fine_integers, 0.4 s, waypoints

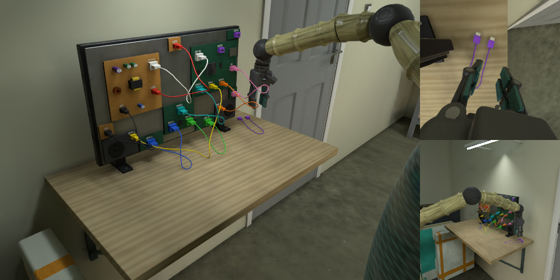R 965 -403 98, 7 -2 -100, -28 -96 0, 41. Camera 14 575 589, 71 -54 -45, -60 -80 1
96474,-40293,9764,30974,-4417,1119,4107

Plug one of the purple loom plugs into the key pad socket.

99806,-39836,5256,30991,-4454,1222,4110
